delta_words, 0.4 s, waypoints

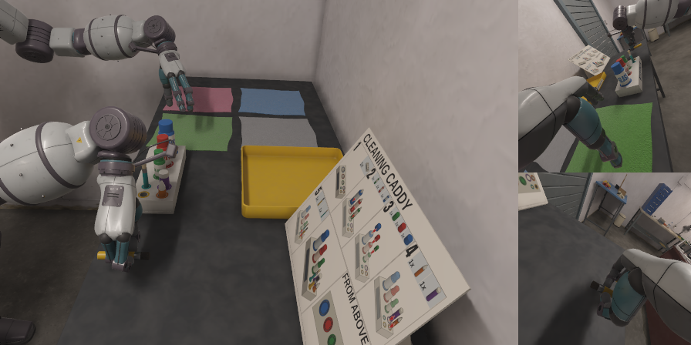R -223 575 559, 2 100 0, -2 0 -100, 3, tips 24 41 133, 27 72 135, 9 56 79. L -236 514 1189, 14 97 -22, -50 26 82, 119, tips 21 14 152, 30 -130 154, 6 -130 154. Base. Camera 611, 3 54 84, 100 -6 0

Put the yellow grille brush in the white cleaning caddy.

R up 24 close 3t501503499i501496498m500500500 L right 0 B500500500
